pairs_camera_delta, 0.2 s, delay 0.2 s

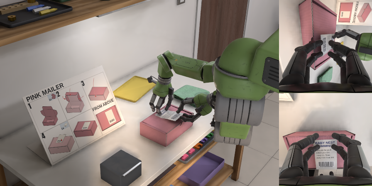R 97 73 1738, -9 83 55, 64 -38 67, 33, tips 19 -25 147, 18 25 146, -18 25 146, -18 -25 147. L 192 89 1660, -72 37 58, -48 -88 -4, 14, tips 18 15 146, 18 -15 147, -18 -15 146, -18 15 147. Base. Camera 993, 0 -88 -48

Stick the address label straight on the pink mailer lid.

R: position x=+2 y=+11 z=+4 rotation rx=-0.4 ry=-0.3 rz=+0.2 thumb thumb_x=+0 thumb_y=+0 thumb_z=+0 index index_x=+0 index_y=+0 index_z=+0 middle middle_x=+0 middle_y=+6 middle_z=+3 ring ring_x=+0 ring_y=-1 ring_z=+0 | L: position x=+10 y=+13 z=-38 rotation rx=-0.1 ry=-0.1 rz=+0.0 grip=+1 thumb thumb_x=+0 thumb_y=+0 thumb_z=+0 index index_x=+0 index_y=+1 index_z=+0 middle middle_x=+0 middle_y=+0 middle_z=+0 ring ring_x=+0 ring_y=+0 ring_z=+0 | base forward=+0 left=+0 turn_left=+0.0
